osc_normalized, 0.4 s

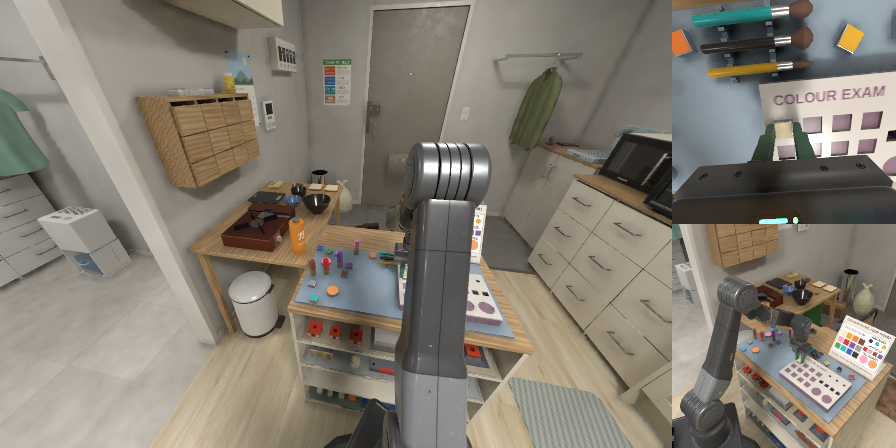R 536 193 59, 0 0 -100, 41 -91 0, 25. Base. Camera -95 54 638, 69 50 -53, 58 -81 0

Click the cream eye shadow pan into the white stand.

[0.002, 0.003, -0.005, -0.002, -0.001, 0.004, 0.28, 0.000, 0.000, 0.000]
